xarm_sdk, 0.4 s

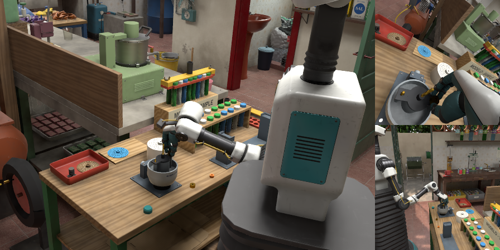R 427 -405 142, 1 -1 -100, 70 -72 1, 13, tips 14 32 124, 24 59 125, 6 61 125, -10 42 57, -22 41 51. Base. Camera 47 845 881, 22 -87 -43, -96 -27 6
arm.set_servo_cartesian([427.0, -404.9, 141.8, 179.2, -0.1, 44.3])
arm.set_gripper_position(117)
arm.move_thumb(13.9, 32.1, 123.5)
arm.move_index(23.7, 59.5, 124.6)
arm.move_middle(5.6, 61.0, 125.3)
arm.move_ring(-10.3, 41.5, 56.8)
arm.move_little(-21.8, 41.2, 51.5)
base.move(0.0, 0.0, 0.0)

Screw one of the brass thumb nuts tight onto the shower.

arm.set_servo_cartesian([426.4, -406.6, 141.3, 179.2, -0.1, 67.3])
arm.set_gripper_position(206)
arm.move_thumb(13.7, 27.3, 123.5)
arm.move_index(23.8, 64.6, 124.6)
arm.move_middle(5.6, 66.8, 125.3)
arm.move_ring(-10.5, 41.7, 56.7)
arm.move_little(-21.4, 41.2, 51.3)
base.move(0.1, 0.1, 0.0)
